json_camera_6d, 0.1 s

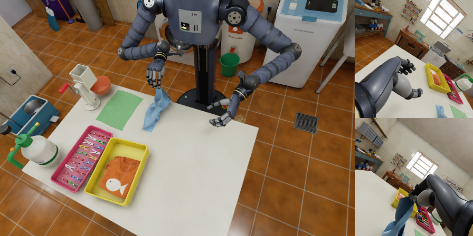R -95 -158 1026, -6 97 22, -23 20 -95, 0, tips 15 45 124, 22 51 126, 5 52 126, -12 46 122, -28 49 110. L 149 -17 914, -89 30 35, -7 -84 54, 58, tips 15 -10 124, 21 -83 125, 4 -83 125, -13 -83 122, -27 -86 109. Base. Camera 1879, -12 -53 -84
{"right": {"position": [-0.095, -0.158, 1.026], "rotation": [0.971, 0.108, -0.212, -0.230, 0.197, -0.953], "gripper": 0.000, "thumb": [0.015, 0.045, 0.124], "index": [0.022, 0.051, 0.126], "middle": [0.005, 0.052, 0.126], "ring": [-0.012, 0.046, 0.122], "little": [-0.028, 0.049, 0.110]}, "left": {"position": [0.149, -0.017, 0.914], "rotation": [-0.452, -0.454, -0.768, -0.070, -0.840, 0.538], "gripper": 0.058, "thumb": [0.015, -0.010, 0.124], "index": [0.021, -0.083, 0.125], "middle": [0.004, -0.083, 0.125], "ring": [-0.013, -0.083, 0.122], "little": [-0.027, -0.086, 0.109]}, "base": [0.000, 0.000, 0.000]}

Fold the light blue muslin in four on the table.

{"right": {"position": [-0.096, -0.161, 0.987], "rotation": [0.974, 0.093, -0.205, -0.221, 0.233, -0.947], "gripper": 0.000, "thumb": [0.020, 0.077, 0.106], "index": [0.019, 0.030, 0.116], "middle": [0.005, 0.041, 0.120], "ring": [-0.012, 0.046, 0.122], "little": [-0.028, 0.049, 0.110]}, "left": {"position": [0.149, -0.017, 0.914], "rotation": [-0.452, -0.454, -0.768, -0.070, -0.840, 0.538], "gripper": 0.058, "thumb": [0.015, -0.010, 0.124], "index": [0.022, -0.083, 0.125], "middle": [0.004, -0.083, 0.125], "ring": [-0.013, -0.084, 0.122], "little": [-0.028, -0.086, 0.110]}, "base": [0.000, 0.000, 0.000]}
